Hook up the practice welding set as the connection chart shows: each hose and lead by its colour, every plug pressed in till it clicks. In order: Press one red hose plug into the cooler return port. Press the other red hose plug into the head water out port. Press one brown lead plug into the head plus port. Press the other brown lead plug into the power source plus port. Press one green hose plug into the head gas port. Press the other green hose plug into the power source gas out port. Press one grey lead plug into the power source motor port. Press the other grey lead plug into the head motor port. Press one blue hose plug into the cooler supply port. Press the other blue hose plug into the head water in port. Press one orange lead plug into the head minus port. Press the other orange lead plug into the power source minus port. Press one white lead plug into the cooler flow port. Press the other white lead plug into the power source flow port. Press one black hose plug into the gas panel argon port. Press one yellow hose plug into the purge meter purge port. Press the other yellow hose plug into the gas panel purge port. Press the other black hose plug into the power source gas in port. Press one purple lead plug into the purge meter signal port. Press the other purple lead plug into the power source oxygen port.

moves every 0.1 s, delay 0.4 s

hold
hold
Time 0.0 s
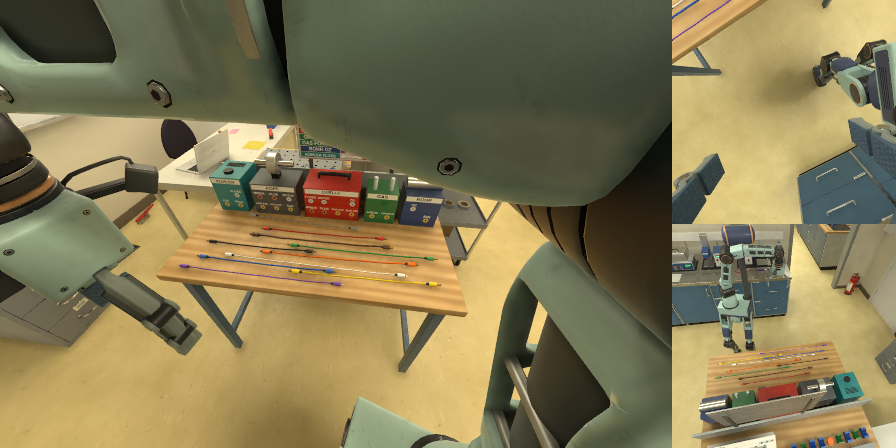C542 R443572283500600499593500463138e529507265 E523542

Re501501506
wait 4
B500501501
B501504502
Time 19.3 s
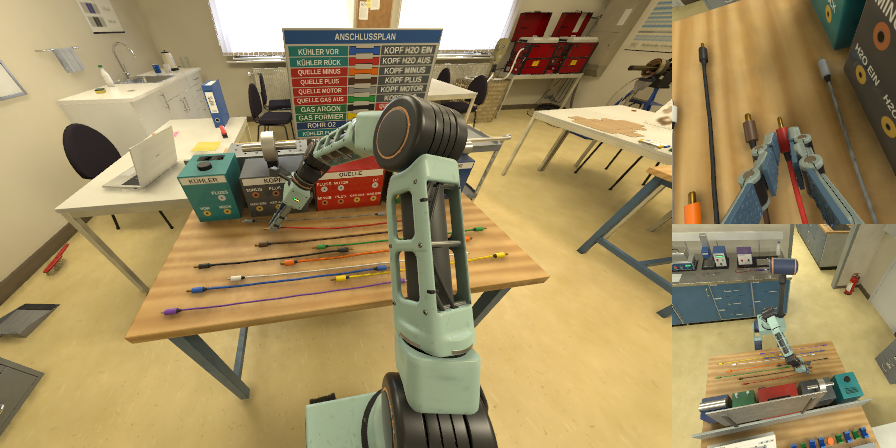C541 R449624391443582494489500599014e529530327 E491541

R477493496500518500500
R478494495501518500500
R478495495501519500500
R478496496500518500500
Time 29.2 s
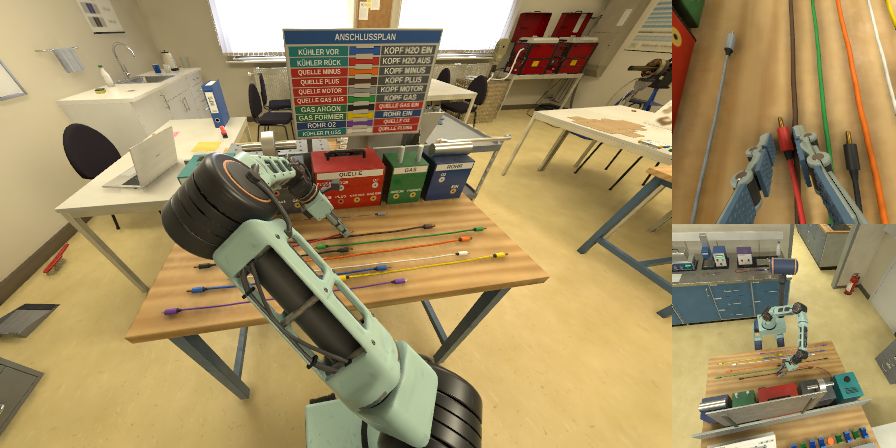C541 R507631393555583513537490408025e471540302 E491541

hold
hold
hold
hold
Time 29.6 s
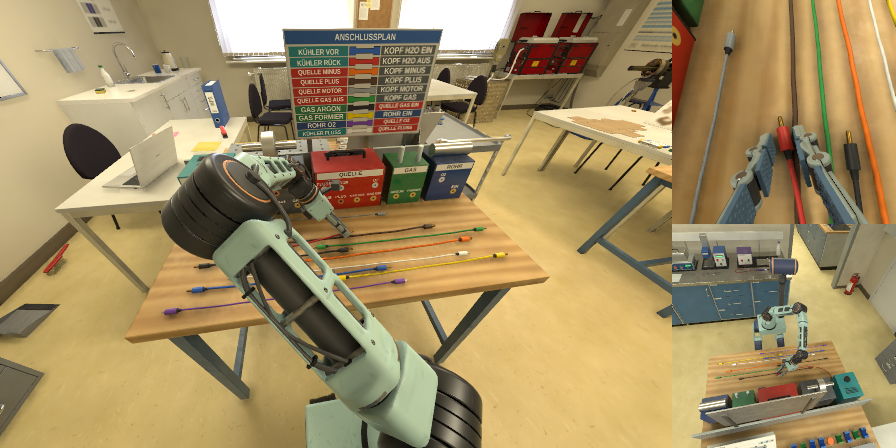C541 R507632392555583513537490408023e471540302 E491541

R499499500
R499492500
R499483500
R495473500500496500500
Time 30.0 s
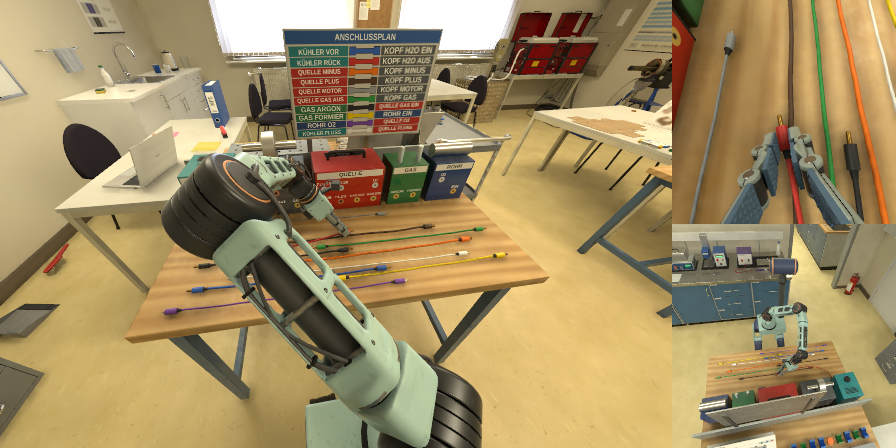C541 R507632392555583513537490408014e471540302 E491541

R489468500500492500500
R483471499501487500500
R478480499502484500500
R474488499502483499500
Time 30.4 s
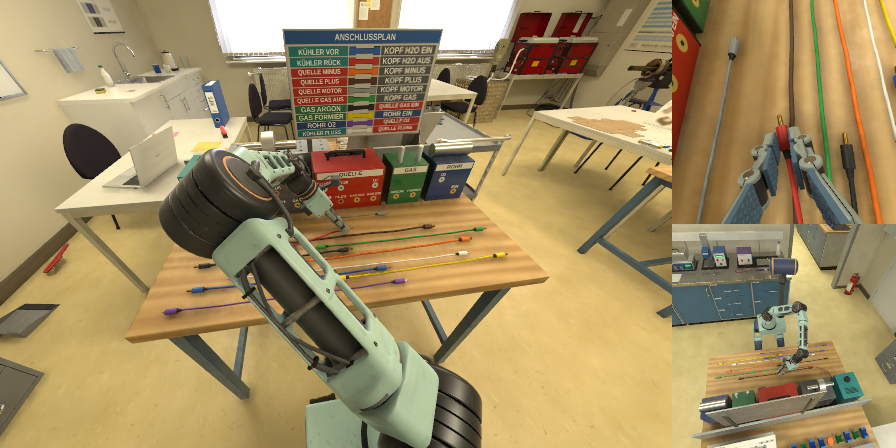C541 R506627392554583514538490408014e472538301 E491541

R472492500501482500500
R471495499501482500500
R471496499501482501500
R470497498501483501500
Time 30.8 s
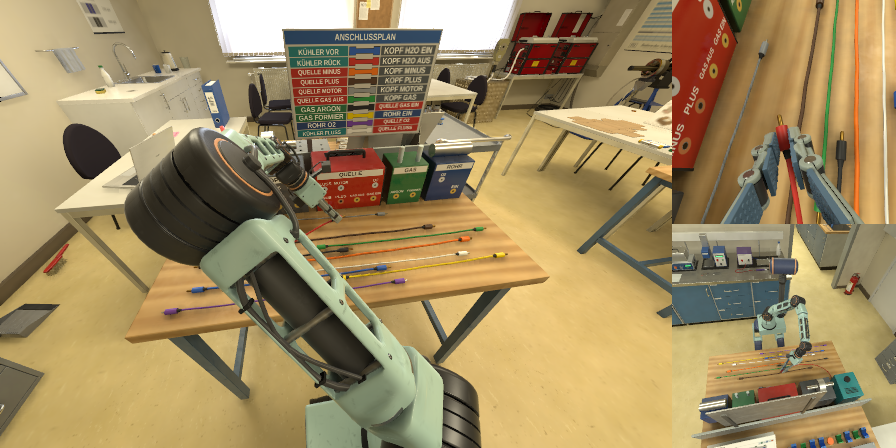C541 R498616392550583526556492418014e475530293 E491541

R470498498501483501500
R470499499502482501500
R470500499501482502500
R470501499501483501500
